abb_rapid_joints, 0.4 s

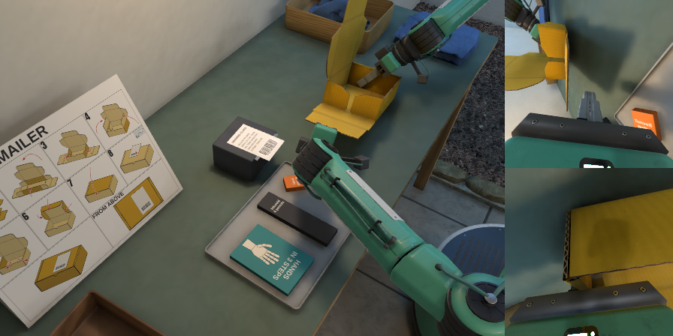R joints 99 29 -114 103 -124 45 -86, 677 -42 21, 57 31 -76, -8 94 32, 9. L joints 72 70 -75 96 130 -51 20, 633 318 85, 32 -77 -55, -4 57 -82, 0. Torso joints 457. Base. Camera 335 1044 838, 37 -56 -74, -82 -57 1
T_ROB_R: MoveAbsJ [99.4,29.2,-113.6,102.6,-124.2,44.7,-86.2], vmax, fine, tool0;
T_ROB_R: g_MoveTo 9.2;
T_ROB_L: MoveAbsJ [72.0,69.6,-75.1,95.7,129.6,-50.8,19.6], vmax, fine, tool0;
T_ROB_L: g_MoveTo 0.0;
Set_torso [457.1];
Set_base [0.0,0.0,0.0];

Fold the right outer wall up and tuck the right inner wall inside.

T_ROB_R: MoveAbsJ [98.0,28.6,-113.8,102.6,-128.4,45.5,-83.5], vmax, fine, tool0;
T_ROB_R: g_MoveTo 1.2;
T_ROB_L: MoveAbsJ [73.7,67.7,-77.4,97.5,127.6,-47.9,23.0], vmax, fine, tool0;
T_ROB_L: g_MoveTo 4.6;
